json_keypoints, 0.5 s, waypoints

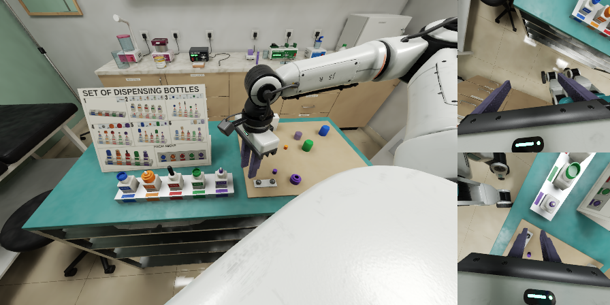R 339 -271 101, 1 1 -100, 98 -18 0, 34. L 330 310 250, 0 0 -100, 0 -100 0, 128. Base. Head -36 46. Camera 135 -47 481, 56 -41 -72, -59 -81 0
{"right": {"points": [337.7, -271.5, 221.2, 311.7, -265.8, 101.0, 365.3, -275.5, 101.3]}, "left": {"points": [330.2, 310.6, 370.2, 330.3, 236.3, 250.4, 330.1, 384.3, 250.0]}, "base": [0.0, 0.0, 0.000], "head": [-0.627, 0.803]}

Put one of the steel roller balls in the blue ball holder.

{"right": {"points": [315.7, -308.5, 184.7, 289.4, -303.5, 64.6, 343.0, -313.4, 64.8]}, "left": {"points": [330.1, 310.0, 370.2, 330.2, 235.9, 250.3, 330.0, 383.9, 250.2]}, "base": [-0.2, 0.0, 0.000]}
